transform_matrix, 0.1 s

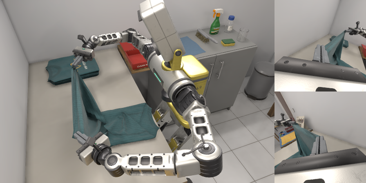R 477 -274 1065, 66 74 -14, 75 -66 0, 2. L 529 197 1065, 48 -87 -14, -88 -48 0, 2. Base. Camera 480 738 1748, -24 -69 -68, -94 34 -1
right matrix: 0.096 0.749 0.656 0.477 0.103 -0.663 0.742 -0.274 0.990 -0.004 -0.140 1.065; gripper: 0.002
left matrix: 0.066 -0.877 0.475 0.529 -0.122 -0.480 -0.869 0.197 0.990 -0.001 -0.139 1.065; gripper: 0.002
base: 0.000 0.000 0.000

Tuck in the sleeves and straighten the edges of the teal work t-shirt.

right matrix: 0.091 0.752 0.653 0.475 0.105 -0.660 0.744 -0.274 0.990 0.001 -0.139 1.066; gripper: 0.001
left matrix: 0.065 -0.880 0.471 0.527 -0.123 -0.475 -0.871 0.198 0.990 -0.001 -0.140 1.066; gripper: 0.003
